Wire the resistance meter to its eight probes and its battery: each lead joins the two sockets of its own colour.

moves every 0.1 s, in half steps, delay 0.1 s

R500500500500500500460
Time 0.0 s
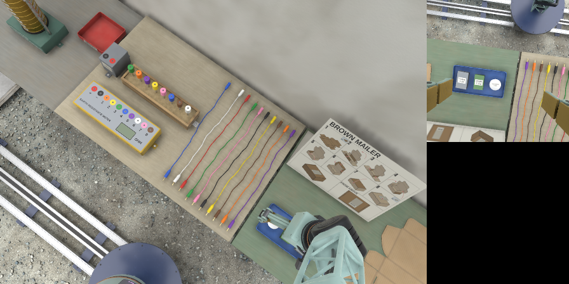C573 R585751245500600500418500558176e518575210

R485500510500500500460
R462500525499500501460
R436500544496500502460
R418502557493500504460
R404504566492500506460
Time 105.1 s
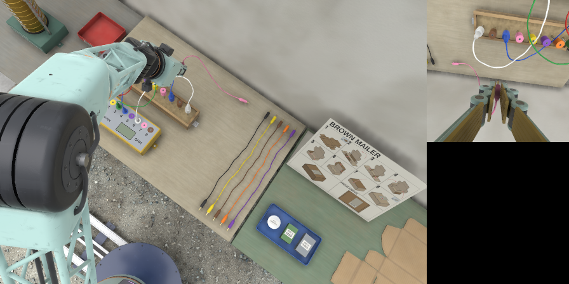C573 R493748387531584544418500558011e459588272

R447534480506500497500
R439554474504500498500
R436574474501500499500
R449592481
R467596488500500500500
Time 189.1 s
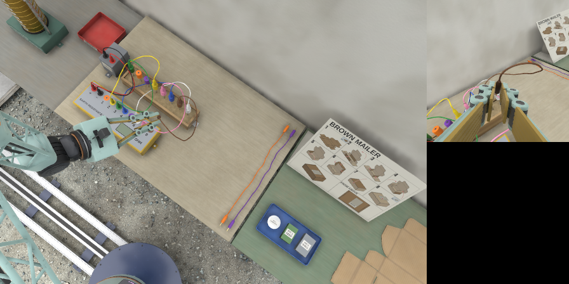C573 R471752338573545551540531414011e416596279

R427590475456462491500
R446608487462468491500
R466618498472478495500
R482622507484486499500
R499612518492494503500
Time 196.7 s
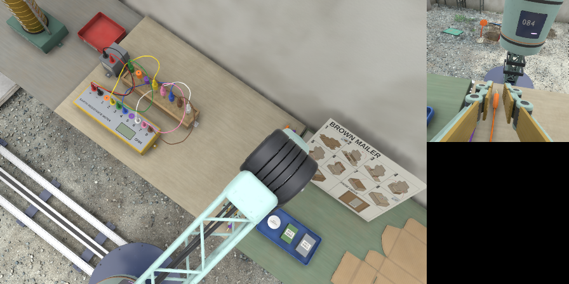C573 R546807262454557432417500556024e550653282

R500538500
R499532501500502500500
R500522500
hold
R500504500
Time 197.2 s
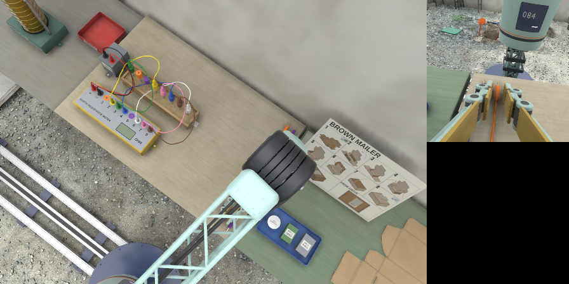C573 R546815262453557433418500558024e552659283

hold
R500500500501500499476
hold
hold
hold
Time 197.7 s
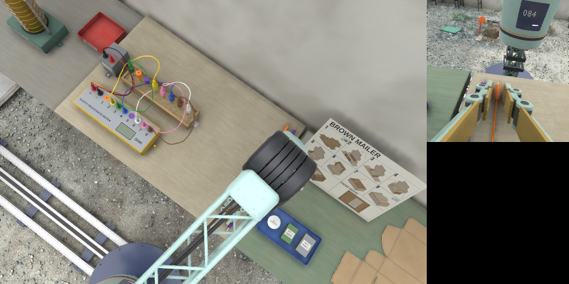C573 R546816262453558433418500558019e552659283

hold
hold
hold
hold
R502470504
R503438508
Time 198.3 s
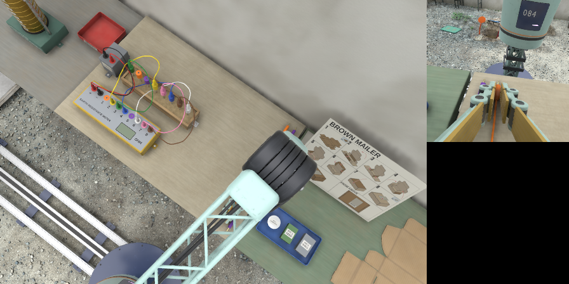C573 R546816262453558433418500558010e552659283

R503410523506500497500
R504400537508500494500
R501396559510500493500
R497398575513500493500
R496404591514500491500
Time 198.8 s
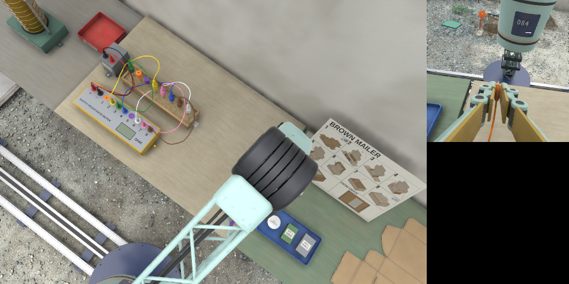C573 R547792272457566438418501558010e543638278

R493408596517500488500
R494414599520500488500
R494414599522502488500
R491420602524502487500
R491426605525502485500
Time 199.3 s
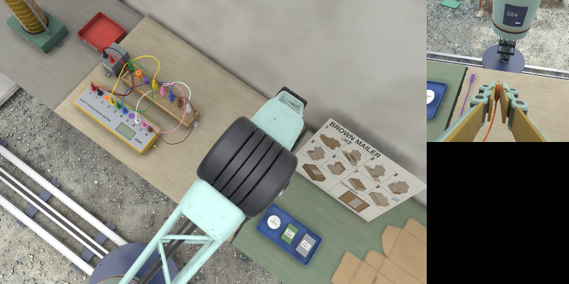C573 R546768296466579450418501557010e526617275

R487434609525500485500
R487440609527500484500
R485448613528502482500
R484456615529502481500
R483466619531500482500
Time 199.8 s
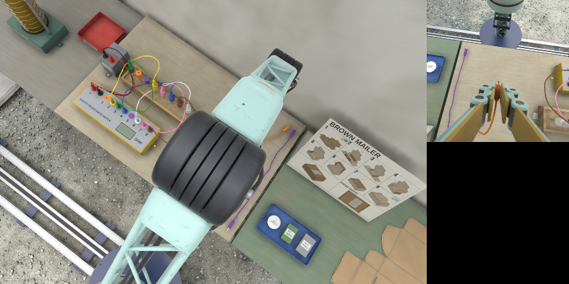C573 R543752324479592468418501558010e511604272

R480472619531500482500
R478478618532500481500
R473482618532500481500
R464486615532500481500
R454488614534500480500
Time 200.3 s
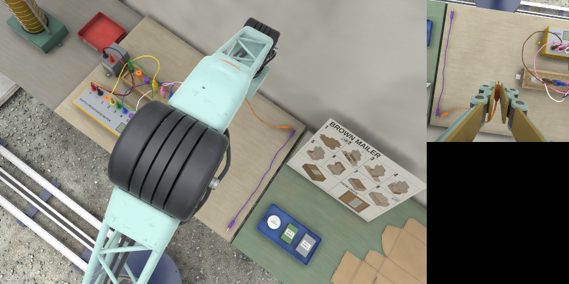C573 R537746354494599491418501557010e498599273

R441490607534500480500
R431492603532500481500
R419494596529500481500
R408496590528500482500
R397496581528500482500
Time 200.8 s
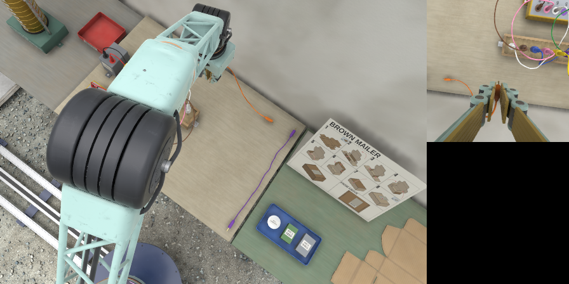C573 R521743381512598514419501558010e482595275

R391502573529498484500
R382504565527498484500
R381506558524498487500
R379510551522498488500
R382514542518498490500
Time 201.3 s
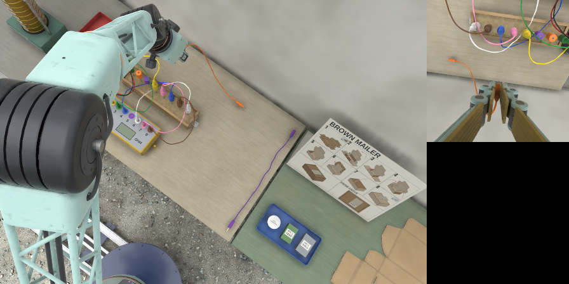C573 R492744398526590534419501558010e462592278

R383520529517498491500
R387526516514500491500
R390538499513500493500
R392552477510500496500
R405570467507498498500
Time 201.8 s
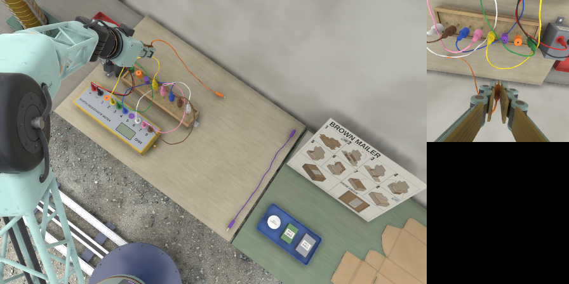C573 R463750403533583545419501558010e442595282

R424588469503498500500
R452596481
R476594491
R493572496
R503548503
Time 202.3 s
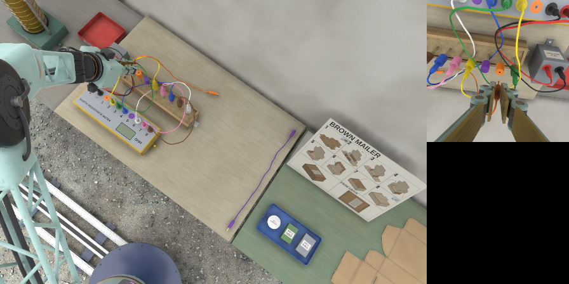C573 R449772397534581547418501558010e430605291

R506524506
R503510503
hold
hold
hold
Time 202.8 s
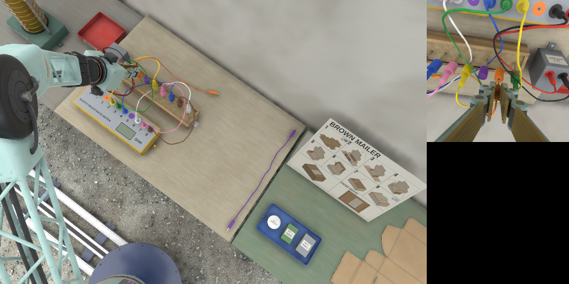C573 R449777398533582547418500557010e430609295

hold
R501504501
R500510503
R500516503
R499520501
R500522500
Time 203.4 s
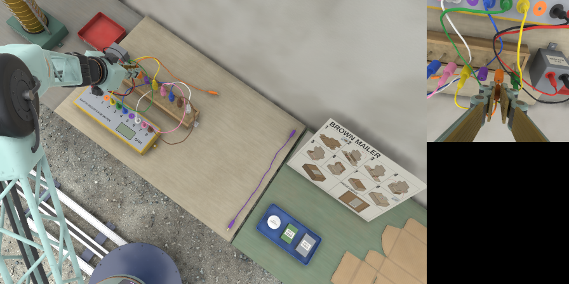C573 R449779398533582547418500558010e430610296

R500526500
R500528500
R500526500
R500528500
R500520500
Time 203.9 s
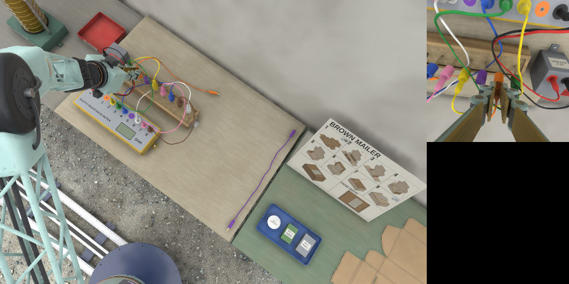C573 R449783398534580549418500558011e429613298

R500506500
R500496500
R500494500
hold
hold
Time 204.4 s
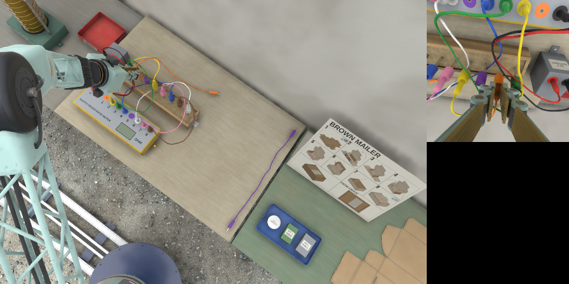C573 R449783398533582547418500558010e430613298

R500498500501500499510
R500500500501500499507
hold
R499498499
R494490492
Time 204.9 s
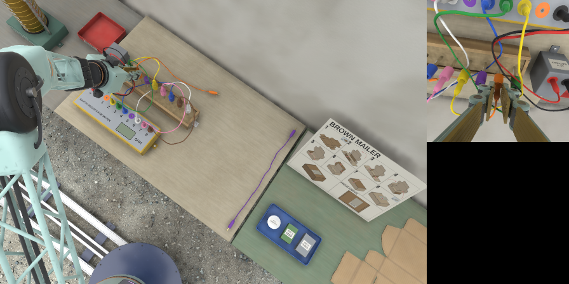C573 R449783398534581548418500557018e429613298

R490478485
R484460476
R482444469499502501506
R489424465499506501500
R504412465499510501500
